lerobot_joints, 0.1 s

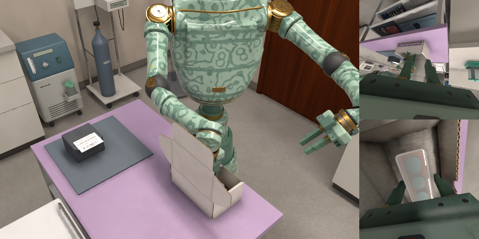R joints 64 8 -59 52 87 -111 38, 569 -110 50, 0 -1 -100, -56 83 -1, 70. L joints 71 33 -53 55 137 -103 -42, 590 198 203, 1 -72 -70, 100 2 0, 30. Torso joints 430. Base. Camera 1311 -248 911, -78 5 -62, 7 100 -1
{"right_j1.pos": 64.3, "right_j2.pos": 7.9, "right_j3.pos": -59.2, "right_j4.pos": 52.4, "right_j5.pos": 87.2, "right_j6.pos": -110.8, "right_j7.pos": 38.0, "right_grip.pos": 64, "left_j1.pos": 71.1, "left_j2.pos": 32.9, "left_j3.pos": -53.2, "left_j4.pos": 55.0, "left_j5.pos": 136.9, "left_j6.pos": -102.7, "left_j7.pos": -41.7, "left_grip.pos": 27, "t1.pos": 430.3, "forward.pos": 0.0, "left.pos": 0.0, "turn_left.pos": 0.0}

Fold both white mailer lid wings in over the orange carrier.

{"right_j1.pos": 66.4, "right_j2.pos": 9.4, "right_j3.pos": -58.3, "right_j4.pos": 57.3, "right_j5.pos": 92.5, "right_j6.pos": -118.0, "right_j7.pos": 44.1, "right_grip.pos": 64, "left_j1.pos": 71.1, "left_j2.pos": 32.9, "left_j3.pos": -53.2, "left_j4.pos": 55.0, "left_j5.pos": 136.8, "left_j6.pos": -102.6, "left_j7.pos": -41.6, "left_grip.pos": 27, "t1.pos": 430.4, "forward.pos": 0.0, "left.pos": 0.0, "turn_left.pos": 0.0}
